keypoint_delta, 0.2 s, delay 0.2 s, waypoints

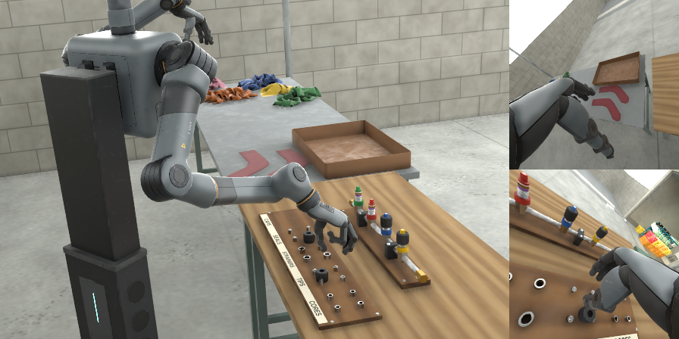R 157 762 1498, 0 100 -2, 98 0 -18, 39, tips 16 19 123, 26 74 125, 6 74 125, -13 40 67. L -218 311 2187, 0 100 0, -61 0 -79, 96, tips 17 13 122, 29 -106 123, 6 -107 125, -18 -107 121. Base. Camera 841, -2 34 94, 100 7 0

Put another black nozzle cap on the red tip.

R466522471494500478502501526t500500500i500500500m500500500r500500500 L501500499499499500499499500 B500500499
